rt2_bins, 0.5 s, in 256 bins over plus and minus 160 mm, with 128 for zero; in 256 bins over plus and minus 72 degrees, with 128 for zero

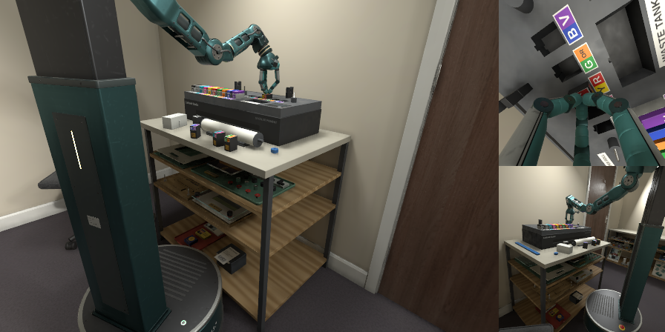R 601 -229 964, 1 -1 -100, -16 99 -1, 2, tips 0 -9 151, 8 5 151, -8 5 152. Base. Camera -582 -636 1107, 85 35 -38, 39 -92 2

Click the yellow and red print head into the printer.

0 95 137 155 128 128 128 149 128 112 126 142 136 126 114 136 126 128 128 128
